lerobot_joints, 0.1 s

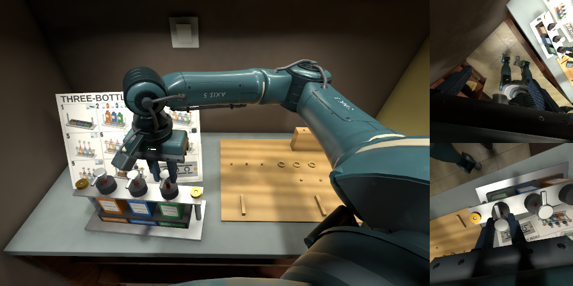R joints 84 39 -81 114 -92 97 117, 400 -125 192, 1 0 -100, 67 74 1, 26. L joints -10 141 48 90 -35 110 -142, 330 253 542, 0 0 -100, 0 -100 0, 110. Torso joints 461. Base. Head -35 41. Camera 97 -48 547, 61 -43 -66, -58 -82 0
{"right_j1.pos": 84.1, "right_j2.pos": 38.9, "right_j3.pos": -80.6, "right_j4.pos": 114.5, "right_j5.pos": -92.2, "right_j6.pos": 96.8, "right_j7.pos": 117.0, "right_grip.pos": 24, "left_j1.pos": -10.0, "left_j2.pos": 140.9, "left_j3.pos": 48.1, "left_j4.pos": 89.8, "left_j5.pos": -35.5, "left_j6.pos": 110.4, "left_j7.pos": -142.1, "left_grip.pos": 100, "t1.pos": 461.5, "forward.pos": 0.0, "left.pos": 0.0, "turn_left.pos": 0.0, "pan.pos": -35.2, "tilt.pos": 41.3}

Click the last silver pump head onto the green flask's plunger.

{"right_j1.pos": 83.1, "right_j2.pos": 39.1, "right_j3.pos": -81.2, "right_j4.pos": 114.4, "right_j5.pos": -93.3, "right_j6.pos": 96.1, "right_j7.pos": 116.6, "right_grip.pos": 16, "left_j1.pos": -10.1, "left_j2.pos": 141.0, "left_j3.pos": 48.1, "left_j4.pos": 89.7, "left_j5.pos": -35.5, "left_j6.pos": 110.4, "left_j7.pos": -142.1, "left_grip.pos": 100, "t1.pos": 461.2, "forward.pos": 0.0, "left.pos": 0.1, "turn_left.pos": 0.0, "pan.pos": -35.0, "tilt.pos": 41.3}
